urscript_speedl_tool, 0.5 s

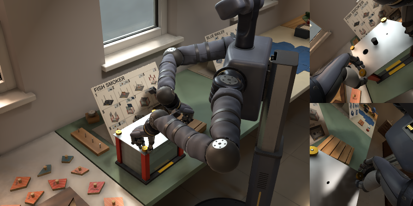R 101 877 1240, 0 100 0, 75 0 66, 29, tips 15 25 124, 23 69 125, 6 68 125, -10 40 66, -21 39 60. L -49 878 1082, 0 100 0, 66 0 -75, 28, tips 15 -25 125, 24 -69 126, 7 -68 126, -10 -40 66, -21 -39 60. Base. Camera 1062, -1 53 85, 100 1 0

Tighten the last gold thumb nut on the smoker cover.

speedl(in_tool([0.000, -0.001, 0.000, 0.00, 0.00, 0.25]), a=5) # right
rq_move(210) # right
set_thumb([0.000, 0.004, 0.000]) # right
set_index([0.000, -0.011, 0.000]) # right
set_middle([0.000, -0.005, 0.000]) # right
set_ring([0.000, 0.000, 0.000]) # right
set_little([0.000, 0.000, 0.000]) # right
speedl(in_tool([-0.001, -0.001, 0.000, 0.00, 0.00, 0.24]), a=5) # left
rq_move(243) # left
set_thumb([0.000, -0.004, 0.000]) # left
set_index([0.000, 0.015, 0.000]) # left
set_middle([0.000, 0.007, 0.000]) # left
set_ring([0.000, 0.000, 0.000]) # left
set_little([0.000, 0.000, 0.000]) # left
set_base([0.000, 0.000, 0.000])
